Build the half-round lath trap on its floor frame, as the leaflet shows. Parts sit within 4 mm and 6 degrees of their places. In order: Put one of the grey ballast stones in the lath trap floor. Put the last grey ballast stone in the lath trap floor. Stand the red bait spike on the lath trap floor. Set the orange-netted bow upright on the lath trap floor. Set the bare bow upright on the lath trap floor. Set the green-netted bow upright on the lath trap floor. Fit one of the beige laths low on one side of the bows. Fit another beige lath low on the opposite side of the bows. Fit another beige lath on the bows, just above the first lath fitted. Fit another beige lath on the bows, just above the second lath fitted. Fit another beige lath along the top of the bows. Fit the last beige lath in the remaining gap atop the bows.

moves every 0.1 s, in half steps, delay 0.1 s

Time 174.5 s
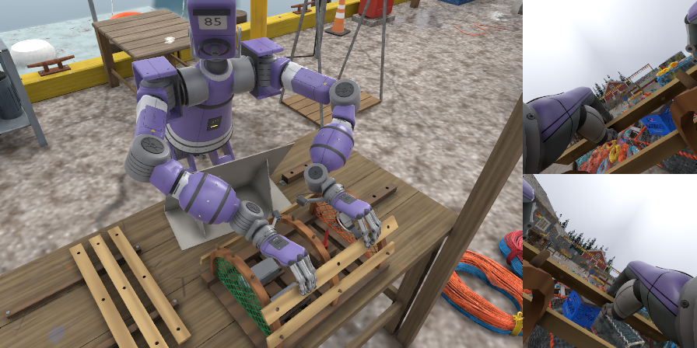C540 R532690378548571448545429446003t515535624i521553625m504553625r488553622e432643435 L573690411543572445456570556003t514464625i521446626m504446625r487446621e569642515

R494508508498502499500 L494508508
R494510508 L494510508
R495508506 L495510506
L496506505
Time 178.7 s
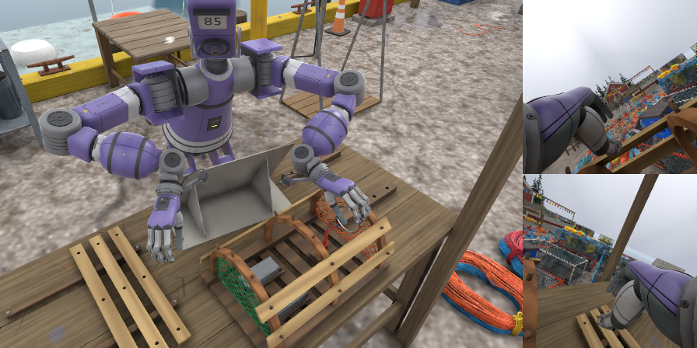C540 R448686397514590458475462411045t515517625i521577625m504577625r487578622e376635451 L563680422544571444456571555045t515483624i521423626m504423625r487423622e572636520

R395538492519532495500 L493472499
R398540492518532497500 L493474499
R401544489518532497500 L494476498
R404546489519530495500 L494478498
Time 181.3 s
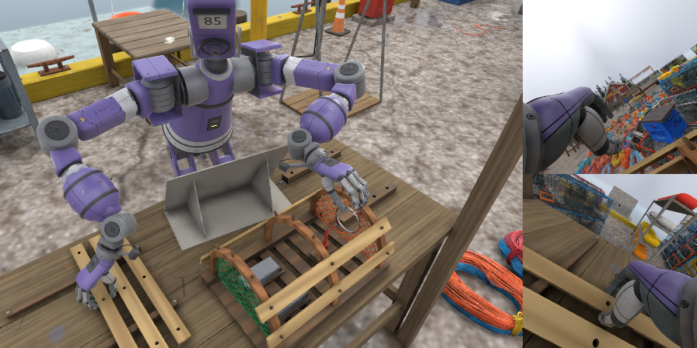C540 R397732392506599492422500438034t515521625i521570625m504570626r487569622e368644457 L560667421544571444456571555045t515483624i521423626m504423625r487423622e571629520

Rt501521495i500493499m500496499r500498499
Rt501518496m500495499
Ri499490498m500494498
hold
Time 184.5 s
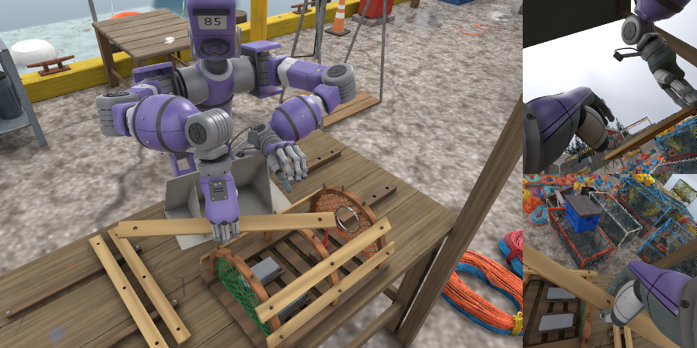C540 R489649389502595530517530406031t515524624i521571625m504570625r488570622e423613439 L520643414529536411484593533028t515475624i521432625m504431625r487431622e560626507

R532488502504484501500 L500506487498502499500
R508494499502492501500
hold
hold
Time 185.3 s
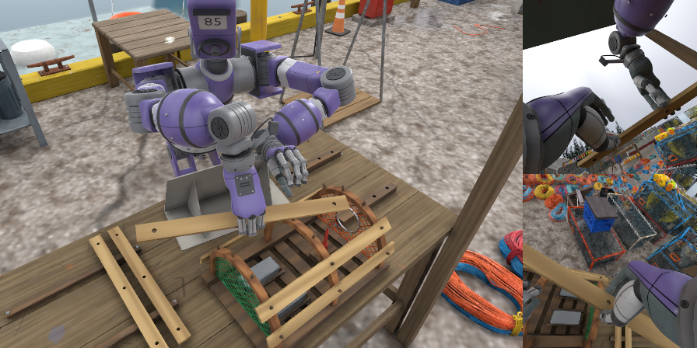C540 R497645390496594534528534410031t515524624i521571625m504570625r488570622e436612441 L520643411527534410485594531028t515475624i521432625m504431625r487431622e560628506

L514520457499502502500t500497500i500502500m500502500r500503500e489510488
L512516460499502502500t500495500i500505500m500505500r500505500e487510487
L512514466t500495500r500505500
L506510479t500495500i500505500m500505500r500505500
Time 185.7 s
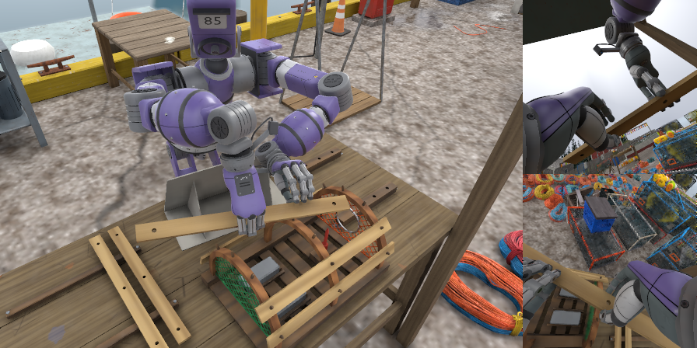C540 R497645390496594534528534410031t515524624i521571625m504570625r488570622e436612441 L523647402525532409484594529024t515473625i521434625m504433625r487433622e557631504

Lt500496500i500505500m500505500r500505500
Lt500495500i500505500m500505500r500505500
R500500500 Lt500495500i500505500m500505500r500505500
Lt500495500i500505500m500505500r500505500
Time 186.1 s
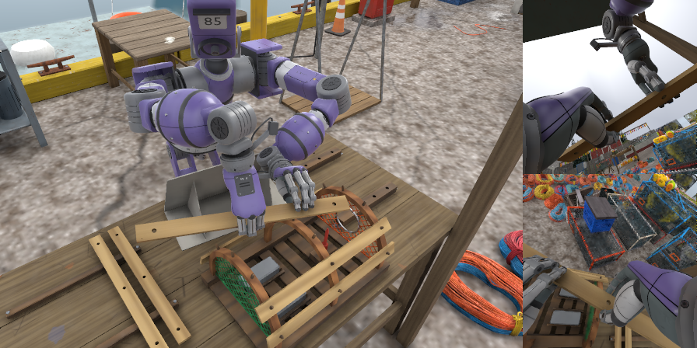C540 R497645390496594534528534410031t515524624i521571625m504570625r488570622e436612441 L524649399525532409484594529012t515467625i521440625m504440625r487440622e557632503

Lt500495500i500505500m500505500r500505500
Lt500500499i500506500m500505500r500506500
L500500500t500494498i500503499m501501499
Rt499516496m501495499r499497499 Lt501486495i500505497m501501498r501502499
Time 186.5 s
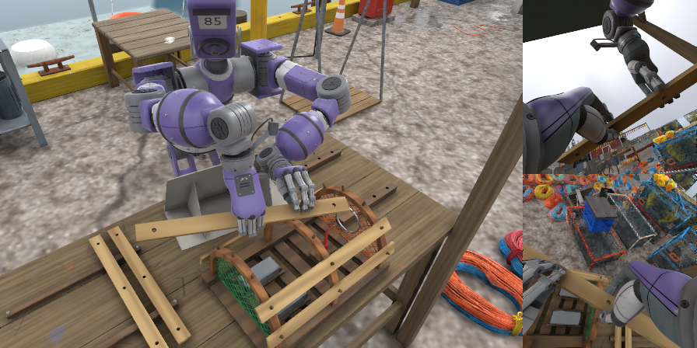C540 R497645390496594534528534410031t515524624i521571625m504570625r488570622e436612441 L524649400525533409484594529005t515465625i521445626m503445626r487445622e557632503

Lt502478492i500507496m500502498r501503499
Rt499512497i500493498m501496499r500498499 Li499509496m500503498
Rt500504499i500498499m500499499r501499500 Lm500504498r500504498
Rt500499500i500501500m499500500r501501500 Lr500505498
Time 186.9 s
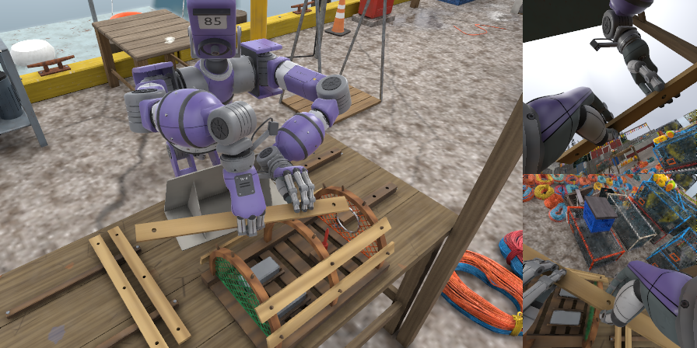C540 R497645390496594534528534410031t515524624i521570625m504570625r487570622e436612441 L524649399525533409484594529003t515463624i521445625m504444625r487445623e557632503

Rt500499500i500502500m499502500r500502500
Rt500499500i500502500m500502500r500503500
Rt500498500i500502500m500503500r500503500
Rt500494500i500505500m500505500r500506500
Rt500494500m500505500r500506500
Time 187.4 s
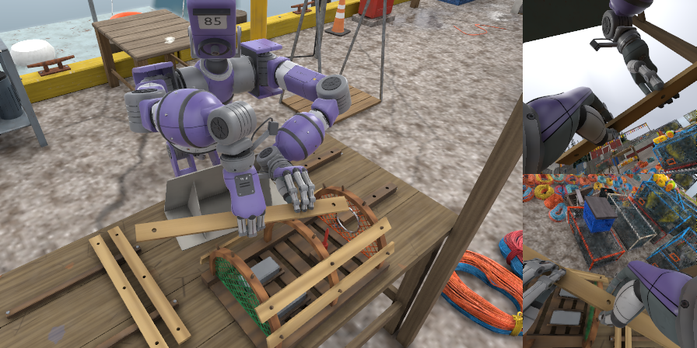C540 R497645390496594534528534410036t515522624i521573625m504573625r488573622e436612441 L524649399525533409484594529003t515463624i520445625m504445624r487446622e557632503

Rm500503500r500504500
hold
R500498500
R502482494
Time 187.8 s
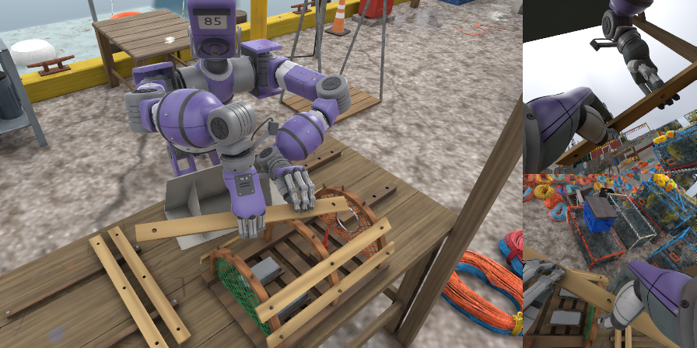C540 R497645390496594534528534410046t515516624i521578625m504578625r488578622e436612441 L524649399525533409484594529003t515463624i520445625m504445624r487446622e557632503

R502466488498500499500
R502456488491500498500 Lm500503499r501505498
R500458490481500495500t500504500i500498500m500497500r500497500
R494466495471500492500t500506500i500495500m500495500r500495500
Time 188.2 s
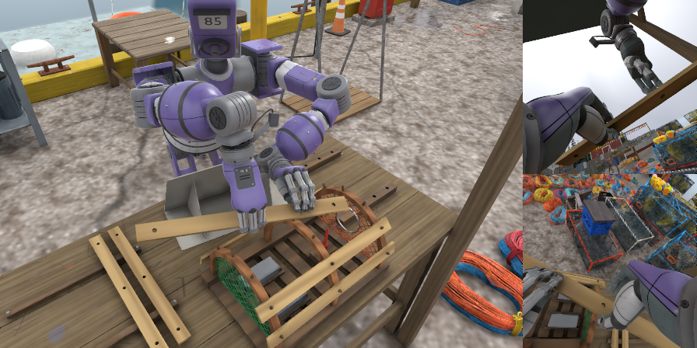C540 R498638388497595530528530409046t515516624i521578625m504577625r488578622e440610443 L524649399525533409484594529003t515463624i520445625m504445625r487446622e557632503

R485476503465500489500t500506500m500495500r500495500
R477488509462498490500t500505500i500496500m500495500r500495500e400490496
R473494514462500490500t499500500i500499500m500499500r500496500
R470500517462500490500t500504499i500498500m500499500
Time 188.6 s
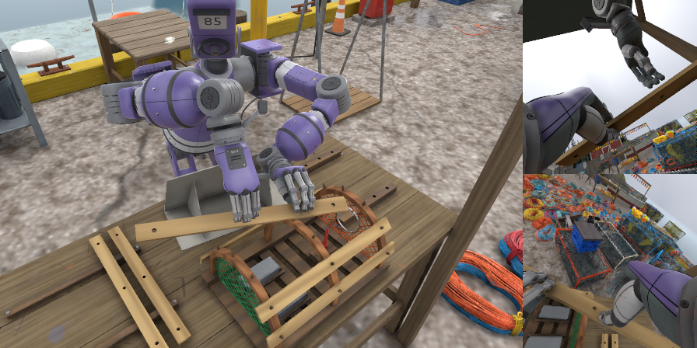C540 R495634387503600505530504405034t515523624i521572625m504571625r488572622e424607442 L523649399525533409484594529003t515463624i520445625m504445625r487446622e557632503

R469502519461500491500t500501500m500498500
R469508519461500491500t500504500m500499500
R469510519461500491500t501509498i500495499m500497499
R469512519462500492500t500501500i500499500m500499500 Lr501506497
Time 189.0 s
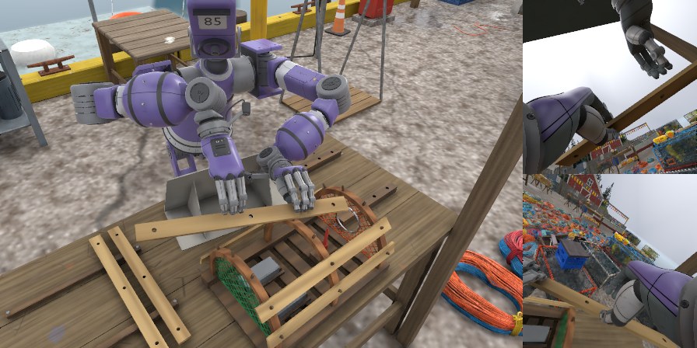C540 R488635390510597477528475408029t515526624i521571625m504570625r488570622e406609443 L524649399525532409484594529003t515463624i520445625m504445625r487446622e557632503

R469512519462500492500t500497500
R470512517462500492500i500501501e447522511
R470512517461500491500
R469512516461498491500
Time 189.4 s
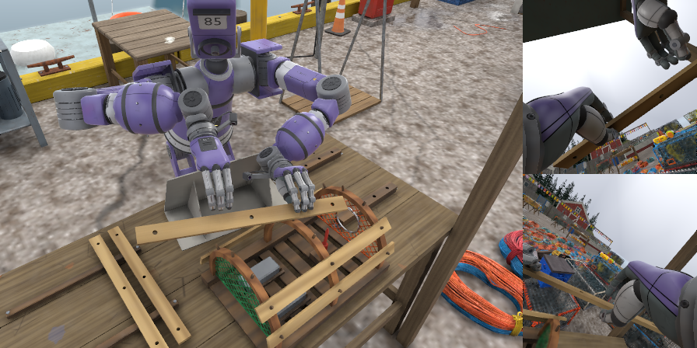C540 R482637393515586451526449418029t515525624i521570625m504569625r488570622e394614445 L524649399525533409484594529003t515463624i520445625m504445624r487447621e557632503

R470514514461498491500
R470514512461500491500
R470514512461500491500
R471514510461498491500 Lt501481493m500502500r501504498
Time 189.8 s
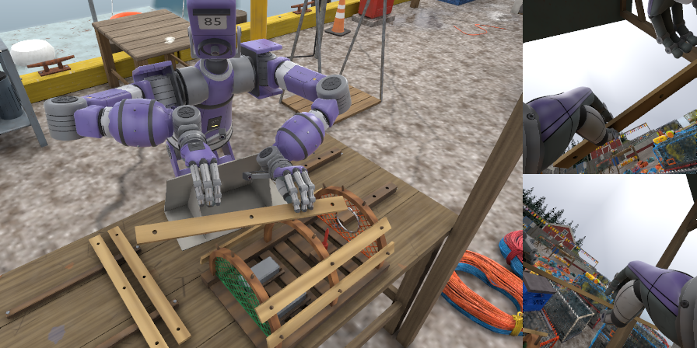C540 R476638395521567429522426436029t515525624i521569626m504569625r488570622e385622447 L524649399525533409484594529003t515463624i520445625m504445624r487447621e557632503

R474514507461498491500e475538508
R477516499461498491500e482534506
R483514496464498491500e489526504
R491514492472500493500e498522496
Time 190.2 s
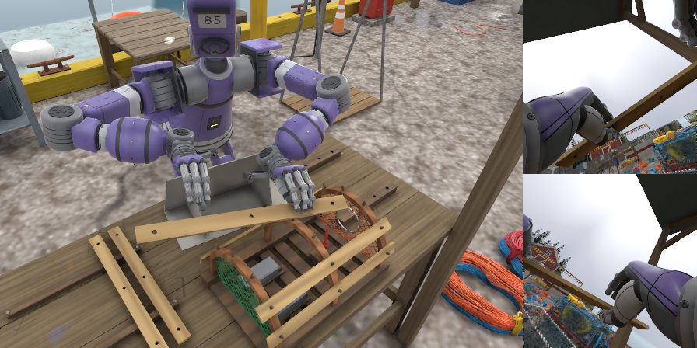C540 R471641395525544414518410459029t515525624i521569626m504569625r488570622e380630449 L524649399525532409484594529003t515463624i520445625m504445625r487447621e556632503

R496508492480500496500
R501504493
R501502496496500499500
hold
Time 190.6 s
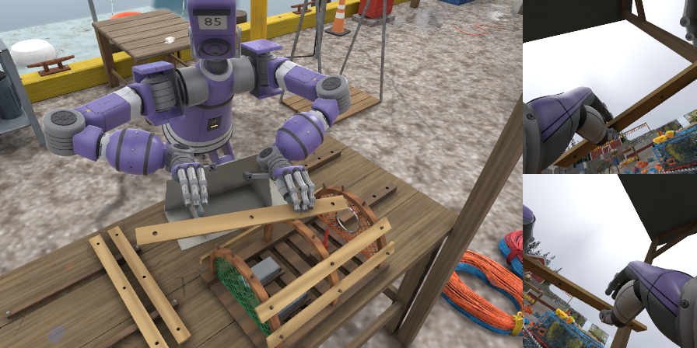C540 R470642394526533409516406470029t515525624i521569626m504569625r488570622e379633448 L524649399525533409484594529003t515463624i520445625m504445625r487447621e557632503

R500500500500500500500
R500500497
R504498485499496504500
R508496471498492506500
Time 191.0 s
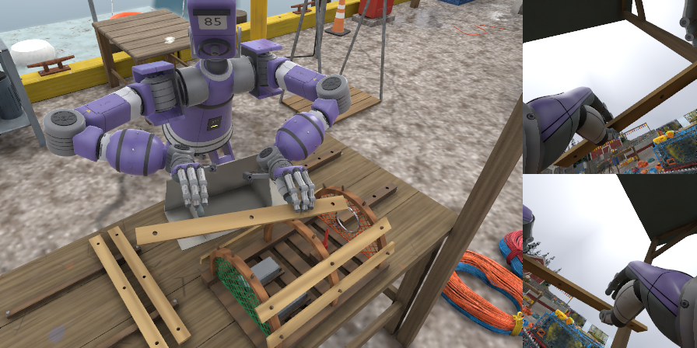C540 R471642393527532409516406471029t515525624i521569626m504569625r488570622e380633448 L524649400525533409484594529003t515463624i520445625m504445625r487447621e557632503

R512498460496490505500
R513502459497492503500t500502501i500496500m500497500r500497500
R514508460t500504501i500494500m500495500r500495500
R512510466t500504500i500494500m500495500r500495500
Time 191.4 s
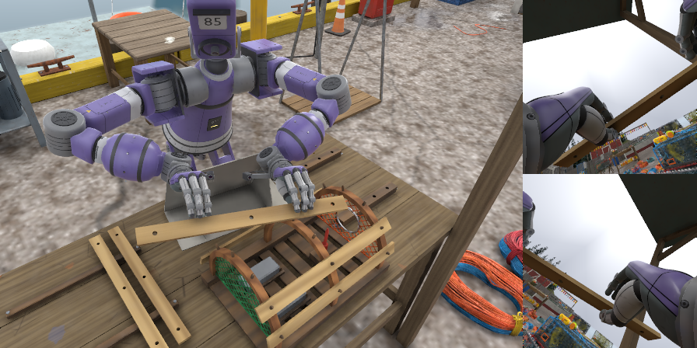C540 R473642385531532410521406474027t515525624i521567626m504567625r488569622e380634448 L524649399525533409484594529003t515463624i520445625m504445625r487447621e557632503

R506508479t500506500i500494500m500495500r500495500
Rt500505500i500494500m500495500r500495500
R500500500t500504500i500494500m500495500r500495500
Rt500505500i500493500m500495500r500495500
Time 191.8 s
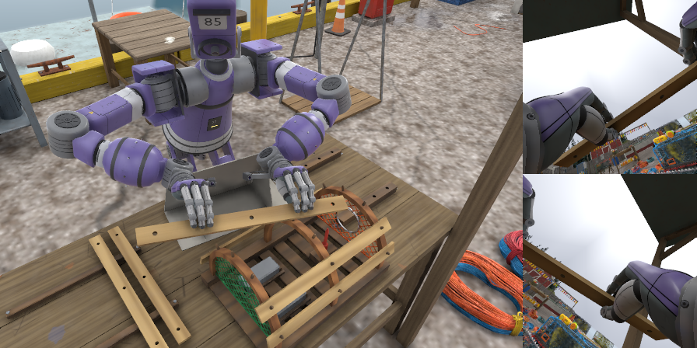C540 R474643381531532410521406474013t515532625i521559626m504561625r488562622e382634446 L524649399525533409484594529003t515463624i520445625m504445625r487447621e557632503

Rt500505500i500493500m500495500r500495500
Rt500505500i500494499m500495500r500495500
Rt500501500i500498499m500495500r500495500
Rt500503499i500497499m500497500r500494500
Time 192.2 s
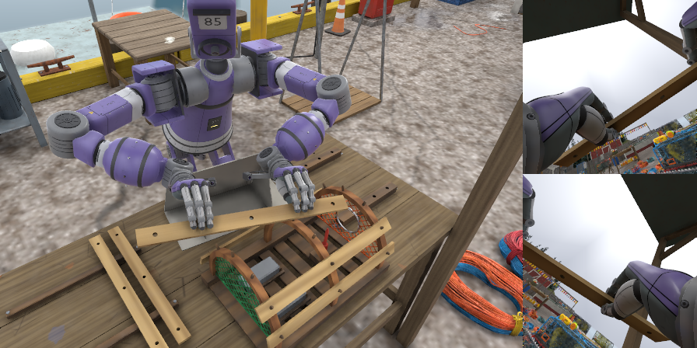C540 R474643381531532410521406474005t515534625i521554626m504555626r488556622e382634446 L524649399525533409484594529003t515463624i520445625m504445625r487446622e557632503

Rt500510497i499493498m500499499r500493500
Rt501518494i499489497m500498498r500497499
Rt502523491i499487495m501497497r500496498
R500498500506500502500i499488495r501495498e500488500 L502500501505500504500
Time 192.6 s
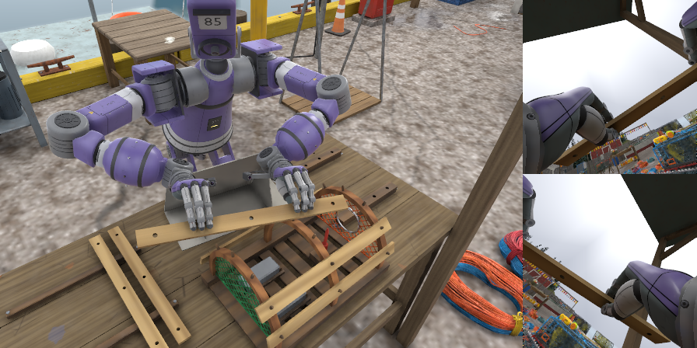C540 R474643382531532410521406474004t515534625i521553626m504554625r487552623e382634446 L524649399525533409484594529003t515463624i520445625m504445625r487446622e557632503

R502498501512500507500t502522492i499487495m500496499r501496498 L501502506512500507500
R505498507521500512500m500496499r501495498 L503506513521498512500
R507504513529500516500 L504514521527498517500
R509506520533498519500 L504516529533498519500e519472524
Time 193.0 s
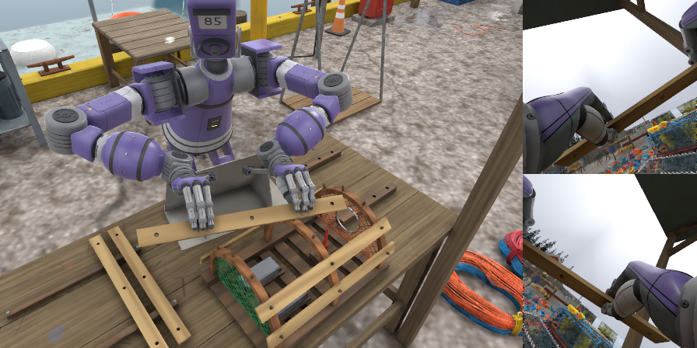C540 R475644382529543415527411464003t515535625i522552626m504553625r487552622e382631447 L524650401524544413479589539003t515463624i520445625m504445625r487446622e558631504

R511510524533498519500 L505520535535500521500e521466528
R513512526535498518500 L505518538535500521500t501482493m501503498
R516516528536500519500 L508522540535498521500
R514516530536500519500e520462498 L508522540536498519500
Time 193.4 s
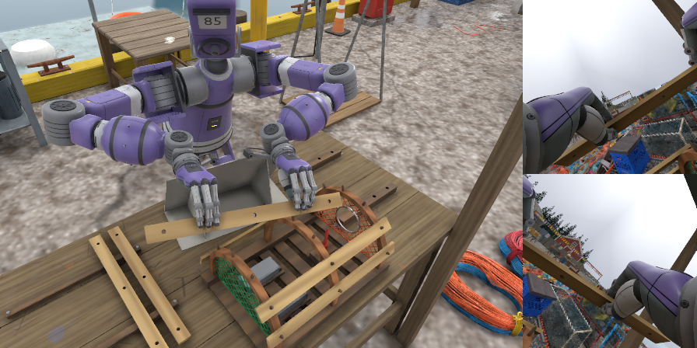C540 R477647388522566428538426444003t515535625i522552626m504553625r487552622e382626448 L525655409516566427467573559003t515463624i520445625m504445625r487446622e562625509

R515520533536500519500e521466496 L509522543536498519500
R512522533536500519500e521480494 L507522545536500519500
R513524534537500518500 L507520545536500519500
R515524533537500518500 L509522543535500518500
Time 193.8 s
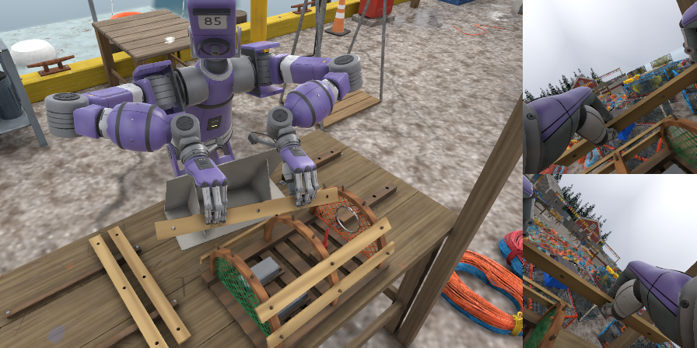C540 R480652395512584447547448429003t515535625i522552626m504553625r487552622e386620447 L526661419506584446458551575003t515463624i520445625m504445625r487446622e566621515

R515526535537500518500 L511522547537498518500e511476527
R515528535537500518500 L511522547537498518500
R515528535537500518500 L508522548537498518500
R517530537536500516500m500498499r501494497 L511524547537498518500
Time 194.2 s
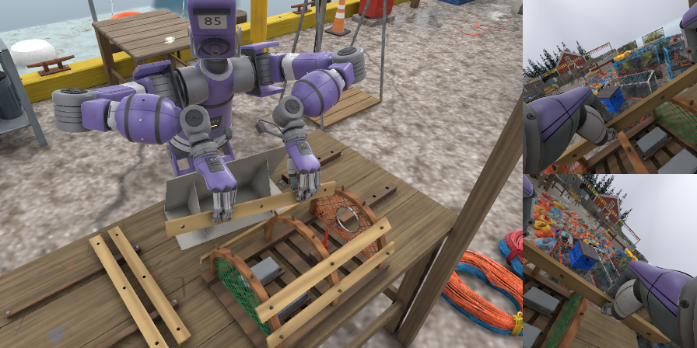C540 R482658403501596472552475418003t515535625i522552626m504553625r487552622e392615445 L528666429496595470453525585003t515463624i520445625m504445625r487446622e568617520

R517532537536498516500 L511522547536498516500
R515534538537498518500e540486492 L512522549536498516500
R515534538537498518500 L509524549537498518500
R515536538536500516500 L511526547537498518500e507502511
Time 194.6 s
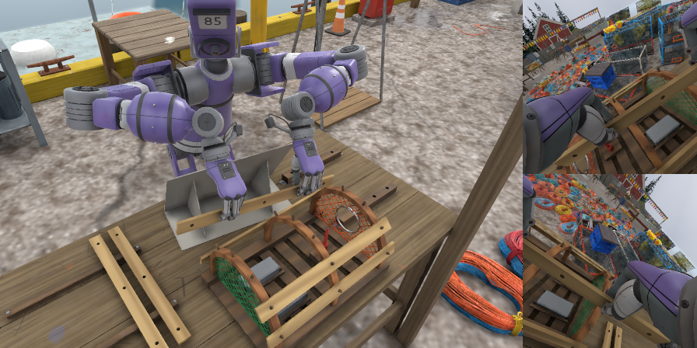C540 R485665412489599497555504416003t515535625i522552626m504553625r487552622e400613443 L529671440484599495451497587003t515463624i520445625m504445625r487446622e571617524

R517538537536500516500 L511528547537498518500e505504507
R518538535536498516500 L512528546536496516500
R519540534535496518500 L511528543535496518500
R518542532536496519500 L511530540536496519500
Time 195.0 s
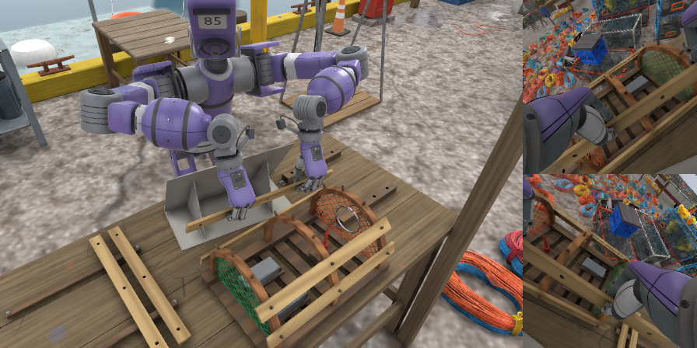C540 R488672421477595522554531422003t515535625i522552626m504553625r487552622e410613441 L531676451472594520451468581003t515463624i520445625m504445625r487446622e572618526

R517544530536496519500 L511532537536496519500
R518546522535496518500 L510534532536496519500
R517548517533496519500 L511536524535496518500
R515546510530498517500 L511536514531496515500
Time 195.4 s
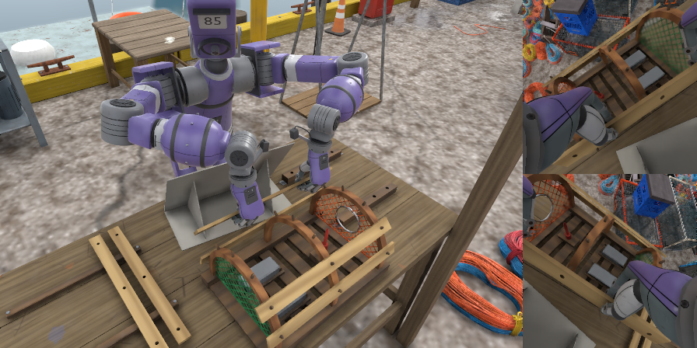C540 R491680427466584542551554433003t515535625i522552626m504553625r487552622e421618438 L533682459460583539455445570003t515463624i520445625m504445625r487446622e573623526

R513542503525498513500e548528498 L511534506525496513500
R509538495516498508500 L507530498516498508500
R508528491 L506524492e493508487
R504518495 L505516494503500500500
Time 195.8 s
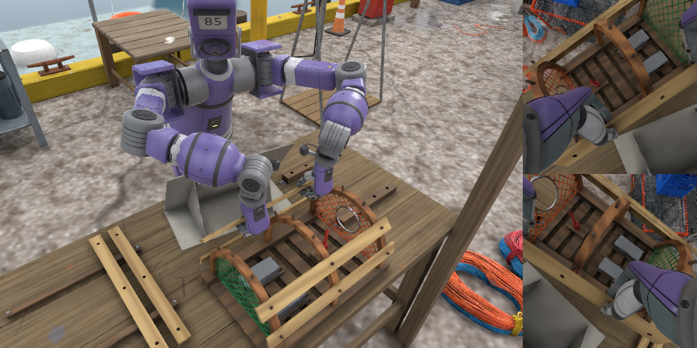C540 R493688428457571556546570446003t515535625i522552626m504553625r487552622e432625437 L534688461452570552460429558003t515463624i520445625m504445625r487446622e572629522

hold
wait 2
L500498500
hold
hold
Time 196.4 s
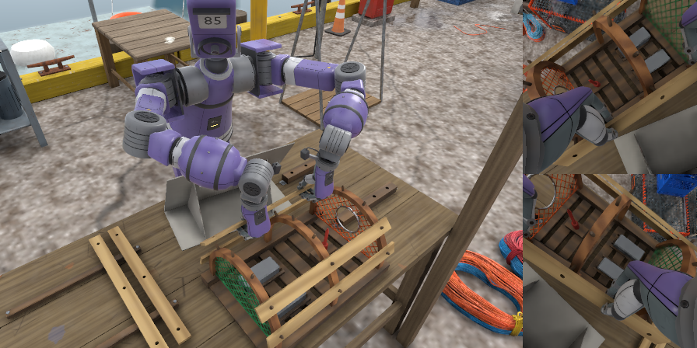C540 R494690427457571556546570446003t515535625i522552626m504553625r487552622e433626437 L535690460452570553460429557003t515463624i520445625m504445625r487446622e571629520

L498498499
hold
Rr502493497
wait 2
R504502495497500500500 L501504496497498497500
R505506491494500498500 L504508493493498496500
R506508492 L504510493t502482494i500509497m499503499r502506497
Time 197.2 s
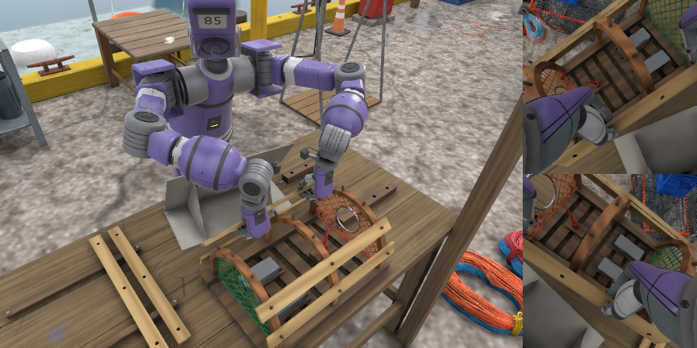C540 R494691427457571555546570445003t515535625i522552626m504553625r488552622e433626437 L535690460452570553459429558003t515463624i520445625m504445625r487446622e571629520

R505510494 L505510494
R506510492 L506508492
R505508494 L506508492t502482493m500502499r500504498
R505504497
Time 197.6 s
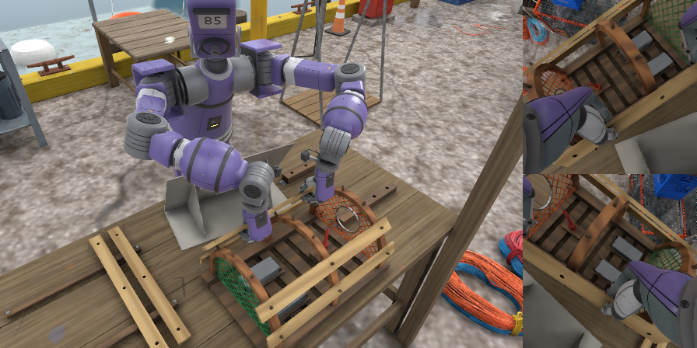C540 R495692425458573554547568444003t515535625i522552626m504553625r488552622e434627437 L536692459453572551459431559003t515463624i521445625m503445625r488446621e571630520

hold
hold
hold
R503502497 L501504496
R504506495 L504508493
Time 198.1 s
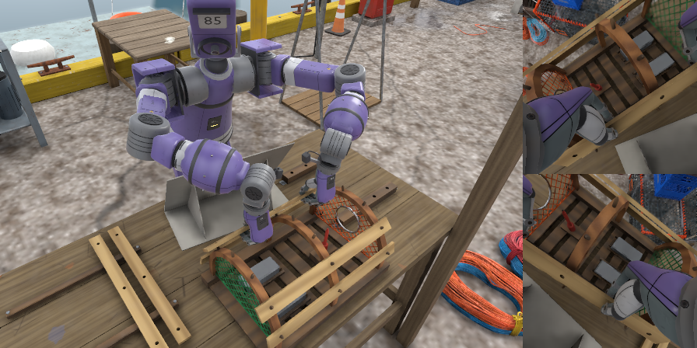C540 R496693425458573554547568444003t515535625i522552626m504553625r488552622e435627437 L536693458453572551459431559003t515462624i521444626m503444625r487446621e571630520

R506510492 L504510493
R506508492 L505508494
R505504497
R503502500t503522492m500499500 L501502498
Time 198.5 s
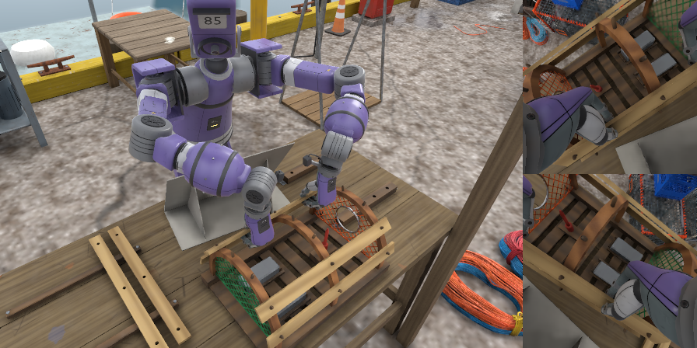C540 R497695423458573554547568444003t515535625i522552626m504553625r488552622e436629437 L537695457453572551459431559003t515462624i521444626m503444625r487446621e571631519

hold
hold
Rt502517494i499491496r500495497 Lt502487495i500507497r501504498
Rt501506499i499497499m500499500r500498499 Lt501496499i500502499m500501500r500501499
Rt500499500i500501500m500501500r500501500 Lt500501500i500499500m500499500r500499500
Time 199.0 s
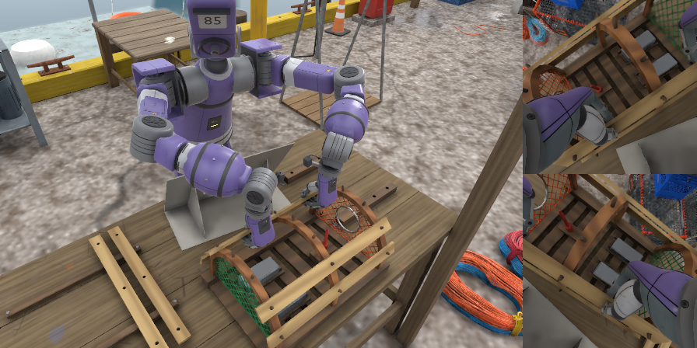C540 R497695423458573554547568444003t516535625i522552626m504554625r488552622e437629437 L538695456453572551459431559003t515463624i521444625m503444625r487446621e571632519

Rt500499500i500501500m500502500 Lt500501500i500499500m500498500r500498500
Rt500499500i500502500m500502500r500502500 Lt500501500i500498500m500498500r500498500
Rt500498500i500502500m500503500r500503500 Lt500502500i500498500m500497500r500497500
Rt500495500i500507500m500506500r501507500 Lt500505500i500494500m500494500r500493500
Rt500493499i500514500m500509500r500511499 Lt500507500i500492500m500493500r500491500
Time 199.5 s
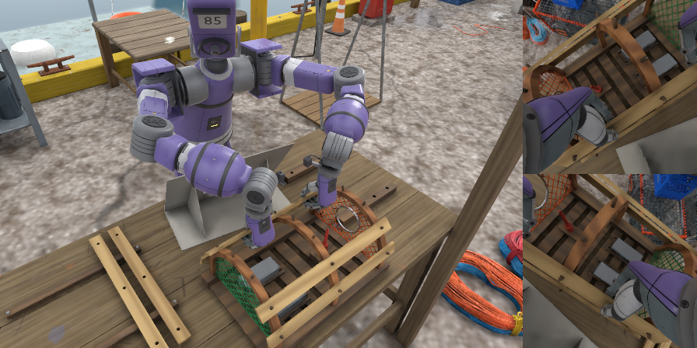C540 R497695423458573554547568444008t515532625i521555626m504556626r488555622e437629437 L537695456453572551458431559008t515465625i521442626m503442625r487443621e571632519

Rt500496499i500510499r500508499 Lt500505500i500494500m501495500
Rt500500499i500505499r499506500 Lm501497500
Rm500502500
Ri499499500
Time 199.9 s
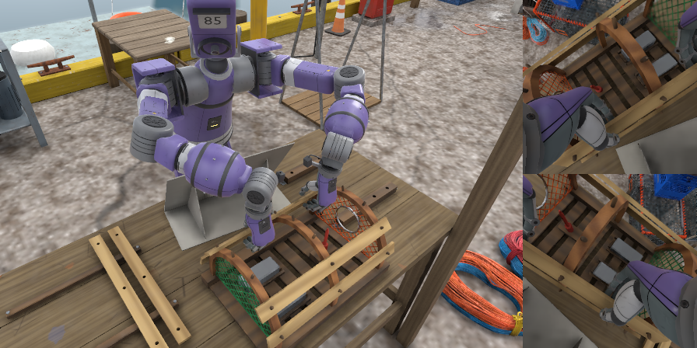C540 R497695423458573554547568444023t515527624i522566625m504565626r488565622e437629437 L537695456453572551458431559022t515471625i521435626m504435625r487434621e571632519

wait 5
L500502500
hold
hold
hold
R508486491 L501496498
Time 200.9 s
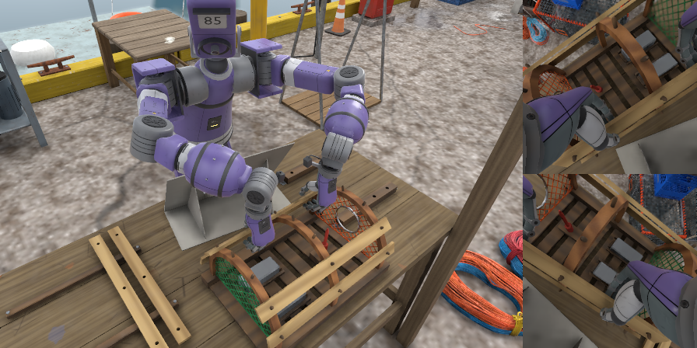C540 R497695423458573554547568444022t515528624i521565625m504566625r487566622e437629437 L537695456453572551458431559022t515472625i521435626m504434625r487434621e571632519

R515468479t500497500i500503500m500503500r500503500 L504494495
R521450468497504500500t500491500i500509500m500509500r500508500 L507490495
R516442464494508501500t500489500i500511500m500511500r500510500 L508490494
R484442469488520498500 L508486491
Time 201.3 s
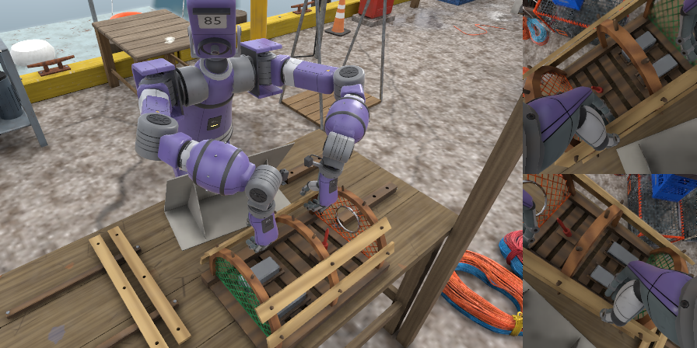C540 R499689419458573554546568443029t515525624i521569626m504569626r487570622e440628438 L538694456453572551458431559022t515472625i521435626m504434625r487434621e570631518

R443454475483530499500e429454496 L509486489
R410474481480534499500 L507482488
R395490487482534500500 L510482488
R390504490483536499500 L513482487
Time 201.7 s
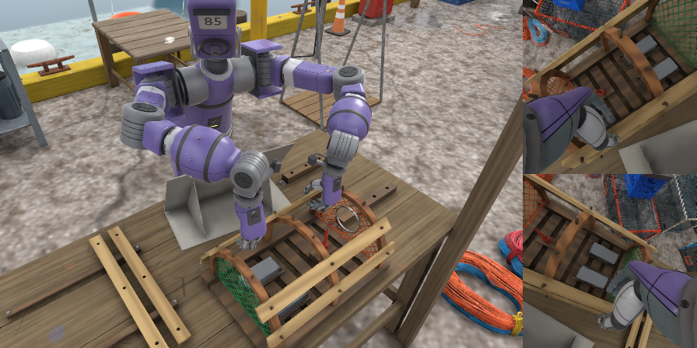C540 R491680414469579552534561428045t515517624i521577626m504577626r487577622e429620438 L540691454453572551458431559022t515472625i521435626m504434625r487434621e570631517

R387512490481536498500 L513482487t500502500i500498500m500498500r500498500
R388518492480536499500e387498521 L510478488t500508500i500493500m500493500r500492500e489484494
R391522491482536500500 L509476492t500511500i500489500m500489500r500489500
R397524491482536500500 L509472495498500499500
